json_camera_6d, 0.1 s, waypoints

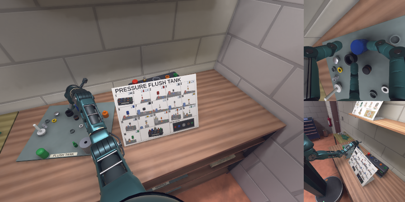R -437 1 788, -42 29 86, 58 81 1, 56, tips 0 -36 152, 32 18 152, -31 18 152. Base. Camera 646, 0 -71 -70
{"arm": {"position": [-0.437, 0.001, 0.788], "rotation": [0.694, -0.507, 0.511, 0.583, 0.813, 0.014], "gripper": 0.056, "thumb": [0.000, -0.036, 0.152], "index": [0.032, 0.018, 0.152], "middle": [-0.031, 0.018, 0.152]}, "base": [0.000, 0.000, 0.000]}

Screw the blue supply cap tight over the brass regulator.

{"arm": {"position": [-0.446, 0.002, 0.802], "rotation": [0.703, -0.500, 0.507, 0.578, 0.816, 0.003], "gripper": 0.056, "thumb": [0.000, -0.036, 0.152], "index": [0.032, 0.018, 0.152], "middle": [-0.031, 0.019, 0.152]}, "base": [0.000, 0.000, 0.000]}
